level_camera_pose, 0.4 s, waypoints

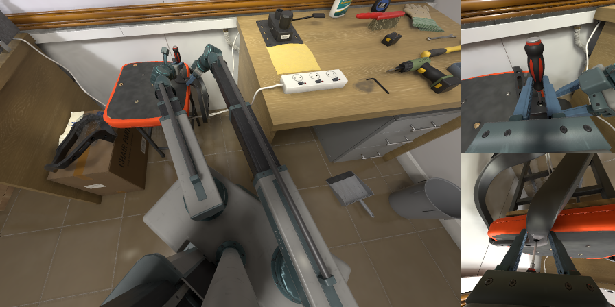R -233 619 787, -63 75 21, -27 4 -96, 47. L -270 529 798, 10 37 93, 99 -1 -10, 20. Camera 1211, 0 89 45, 100 0 0
R442655447437575521473504404047 L432632450510537593599499490020

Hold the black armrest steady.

R442655447437574522471504404038 L433633449544537582588500453000
